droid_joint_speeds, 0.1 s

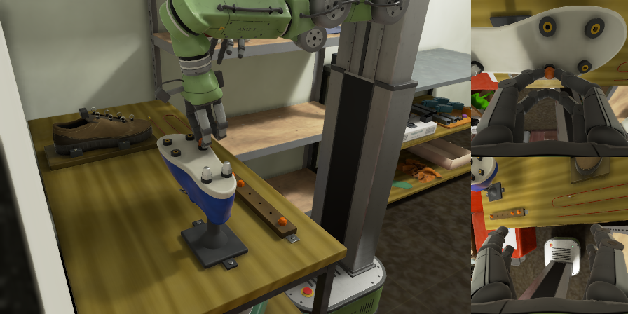R joints 15 -32 26 140 143 151 -149, 344 -163 268, 37 32 -87, 0 -94 -34, 126, tips 18 -74 147, 18 74 147, -18 74 147, -18 -74 147. L joints 1 16 63 16 132 131 -140, 563 203 193, -17 0 -99, -3 -100 0, 11, tips 19 13 146, 18 -14 146, -18 -7 143, -18 4 143. Torso joints 830. Base. Camera 872 878 538, -43 -77 -47, -88 47 2

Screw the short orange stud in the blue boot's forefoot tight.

[0.00, 0.00, 0.00, 0.00, 0.00, 0.00, 0.00, 0.00, 0.000, 0.000, 0.000, 0.000, 0.000, 0.000, 0.000, 0.000, 0.000, 0.000, 0.000, 0.000, -0.01, -0.03, 0.01, 0.03, -0.02, 0.00, 0.07, 1.00, 0.004, 0.067, 0.030, 0.000, -0.104, 0.050, 0.000, -0.055, 0.029, 0.000, 0.053, 0.029, 0.000, 0.000, 0.000, 0.00]
